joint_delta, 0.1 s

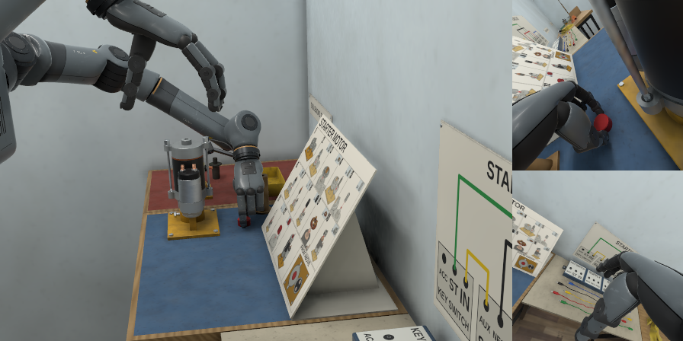R joints 57 79 -17 111 -102 96 -141, 502 -219 1285, 0 0 -100, 100 0 0, 96, tips 17 -13 122, 29 106 123, 6 107 125, -18 107 121. L joints 45 72 -81 57 -32 61 66, 530 401 867, 1 0 -100, -20 98 0, 13, tips 16 -26 123, 25 -68 125, 6 -44 70, -13 -40 62. Torso joints 736. Base. Camera 675 -1080 1461, -7 95 -31, 100 6 -5

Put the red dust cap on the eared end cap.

L500500500500500500500487t501494499i499507499m500500498r500500498 B500500500
